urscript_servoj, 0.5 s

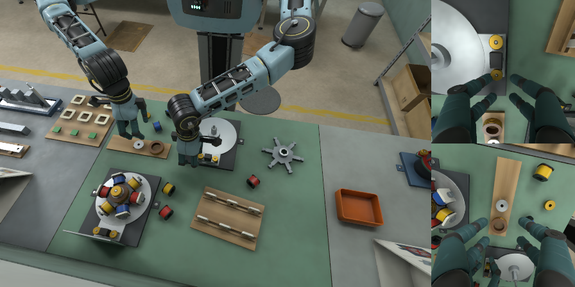R joints 94 39 -101 94 92 -81 -136, 501 -162 115, 0 0 -100, -98 -18 0, 48, tips 19 -32 131, 19 32 131, -19 32 131, -19 -32 131. L joints 86 8 -106 64 95 -74 -124, 533 15 44, -1 -1 -100, 100 1 -1, 27, tips 19 19 131, 19 -24 132, -19 -19 131, -19 18 131. Torso joints 685. Base. Camera 839 147 647, -52 -10 -85, -19 98 0
servoj([1.6429, 0.6857, -1.7712, 1.6480, 1.6095, -1.4085, -2.3693]) # right
rq_move(144) # right
set_thumb([0.019, -0.032, 0.131]) # right
set_index([0.019, 0.032, 0.131]) # right
set_middle([-0.019, 0.032, 0.131]) # right
set_ring([-0.019, -0.032, 0.131]) # right
servoj([1.5095, 0.1324, -1.8490, 1.1113, 1.6521, -1.2830, -2.1594]) # left
rq_move(194) # left
set_thumb([0.019, 0.019, 0.131]) # left
set_index([0.019, -0.024, 0.132]) # left
set_middle([-0.019, -0.019, 0.131]) # left
set_ring([-0.019, 0.018, 0.131]) # left
set_torso([0.685])
set_base([0.000, 0.000, 0.0000])

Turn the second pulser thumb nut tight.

servoj([1.6421, 0.6876, -1.7721, 1.6508, 1.6079, -1.4069, -2.3680]) # right
set_index([0.019, 0.033, 0.131]) # right
servoj([1.4974, 0.0635, -1.8379, 1.0731, 1.6375, -1.2929, -2.1241]) # left
rq_move(208) # left
set_thumb([0.019, 0.018, 0.130]) # left
set_index([0.019, -0.018, 0.131]) # left
set_middle([-0.019, -0.018, 0.131]) # left
set_ring([-0.019, 0.019, 0.131]) # left
set_base([0.000, 0.000, 0.0006])
